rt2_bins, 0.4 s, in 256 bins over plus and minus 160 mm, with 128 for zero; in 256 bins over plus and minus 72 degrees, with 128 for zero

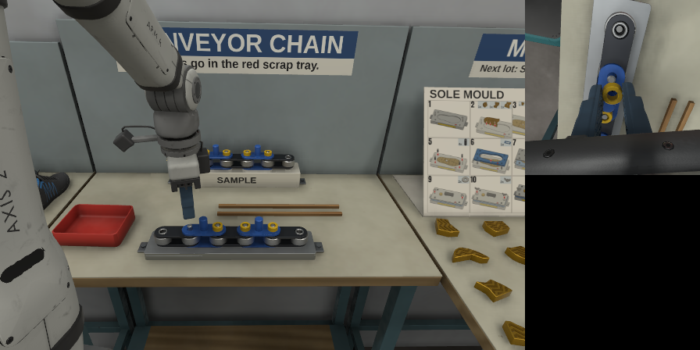R 422 -50 98, 0 0 -100, 96 28 0, 19. Camera -73 -183 457, 87 -1 -50, 0 -100 2

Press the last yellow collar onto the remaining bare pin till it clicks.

0 128 127 108 128 128 128 254
